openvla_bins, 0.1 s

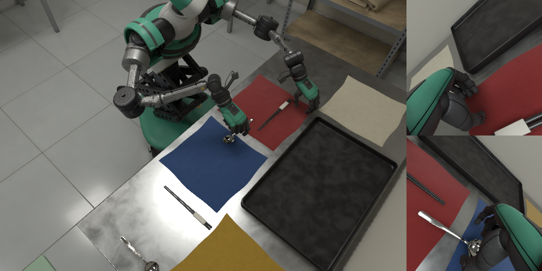R 129 -27 1229, 0 58 82, 76 53 -38, 44, tips 15 6 122, 15 86 122, 6 44 74, -10 40 66, -22 39 60. L 422 -119 1332, 1 59 80, -73 -55 42, 37, tips 15 -21 124, 21 -73 125, 4 -73 125, -13 -73 122, -28 -75 109. Base. Camera 1042, 0 -57 -82

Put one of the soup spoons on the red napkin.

128 128 128 128 128 128 106 128 130 129 128 126 128 128 128 126 128 128 127 128 129 127 128 128 128 128 128 128 98 128 128 128 128 128 128 128 128 128 128 128 128 128 128 128 128 128 128
